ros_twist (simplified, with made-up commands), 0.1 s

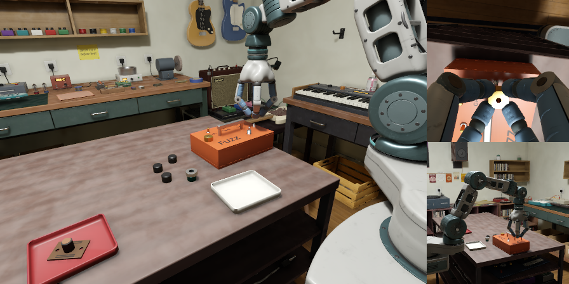R 582 -117 992, -1 0 -100, -77 64 1, 20, tips 0 -18 157, 20 0 157, 0 21 157, -20 0 157. Base. Camera 29 404 1222, 77 -50 -41, -55 -83 -3

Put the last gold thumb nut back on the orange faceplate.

twist: {linear: {x: 0.011, y: -0.004, z: -0.053}, angular: {x: 0.00, y: 0.00, z: 0.14}}
gripper: {position: 0.006}
thumb: {thumb_x: 0.000, thumb_y: 0.000, thumb_z: 0.000}
index: {index_x: 0.000, index_y: 0.000, index_z: 0.000}
middle: {middle_x: 0.000, middle_y: 0.000, middle_z: 0.000}
ring: {ring_x: 0.000, ring_y: 0.000, ring_z: 0.000}
cmd_vel: {linear: {x: 0.000, y: 0.000}, angular: {z: 0.00}}
